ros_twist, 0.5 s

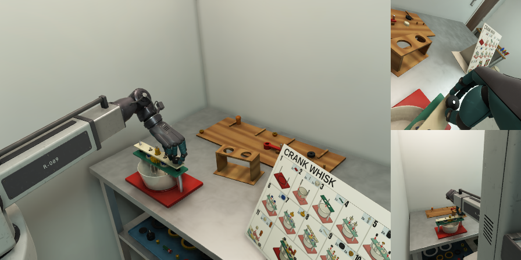R 641 106 1012, -1 0 -100, 42 -91 -1, 26, tips 15 26 122, 24 66 123, 6 68 124, -8 28 65, -17 31 56. Base. Camera 176 -913 1701, 42 78 -47, 84 -52 -11

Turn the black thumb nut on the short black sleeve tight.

twist: {linear: {x: -0.001, y: 0.002, z: 0.000}, angular: {x: 0.00, y: -0.01, z: 2.00}}
gripper: {position: 0.030}
thumb: {thumb_x: 0.000, thumb_y: -0.003, thumb_z: 0.000}
index: {index_x: 0.000, index_y: 0.003, index_z: 0.000}
middle: {middle_x: 0.000, middle_y: 0.005, middle_z: 0.000}
ring: {ring_x: 0.000, ring_y: 0.000, ring_z: 0.007}
little: {little_x: -0.001, little_y: 0.000, little_z: 0.003}
cmd_vel: {linear: {x: 0.000, y: 0.000}, angular: {z: 0.000}}
